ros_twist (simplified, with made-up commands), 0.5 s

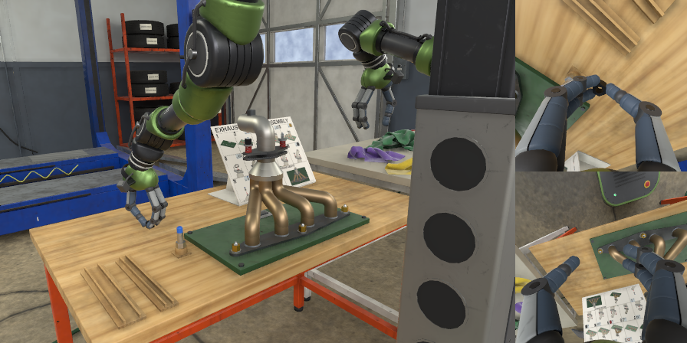R 290 -299 321, 0 0 -100, 18 98 0, 62, tips 0 -40 145, 12 39 146, -12 39 147. L 568 232 93, -8 -7 -99, 84 53 -10, 9, tips 0 14 144, 12 -10 146, -12 -15 146. Base. Camera -313 571 453, 76 -60 -25, -62 -78 -1

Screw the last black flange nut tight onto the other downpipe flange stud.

right_twist: {linear: {x: 0.000, y: 0.000, z: 0.000}, angular: {x: 0.00, y: 0.00, z: 0.00}}
right_gripper: {position: 0.062}
right_thumb: {thumb_x: 0.000, thumb_y: 0.000, thumb_z: 0.000}
right_index: {index_x: 0.000, index_y: 0.000, index_z: 0.000}
right_middle: {middle_x: 0.000, middle_y: 0.000, middle_z: 0.000}
left_twist: {linear: {x: -0.083, y: -0.154, z: 0.044}, angular: {x: -0.18, y: -0.01, z: 1.75}}
left_gripper: {position: 0.000}
left_thumb: {thumb_x: 0.000, thumb_y: 0.000, thumb_z: 0.000}
left_index: {index_x: 0.000, index_y: 0.000, index_z: 0.000}
left_middle: {middle_x: 0.000, middle_y: 0.000, middle_z: 0.000}
cmd_vel: {linear: {x: 0.000, y: 0.000}, angular: {z: 0.000}}
